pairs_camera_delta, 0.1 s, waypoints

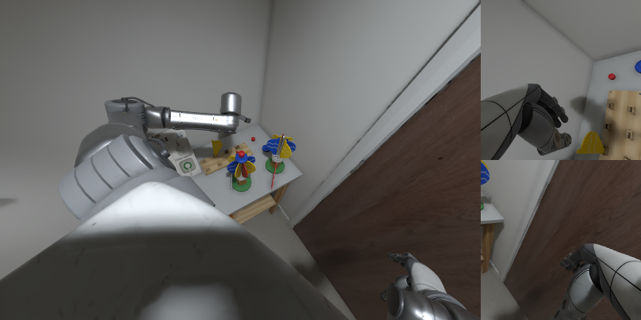R 438 340 473, 0 59 81, 69 -59 43, 104, tips 9 -10 133, 25 112 135, 7 113 135, -11 113 131. L -79 -175 819, -35 54 77, -11 79 -61, 19, tips 16 -33 135, 25 -68 136, 7 -68 135, -11 -43 71. Base. Head 43 54. Camera 1603, 0 -59 -81

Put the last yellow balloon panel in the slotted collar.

R: position x=+1 y=+0 z=+0 | L: position x=-40 y=+19 z=+60 rotation rx=+0.0 ry=-14.4 rz=-17.7 grip=-1 thumb thumb_x=+0 thumb_y=+0 thumb_z=-1 index index_x=+0 index_y=+0 index_z=-1 middle middle_x=+0 middle_y=+0 middle_z=+0 ring ring_x=+0 ring_y=+0 ring_z=-1 | base forward=+0 left=+0 turn_left=+0.0 | head pan=-0.3 tilt=+0.0
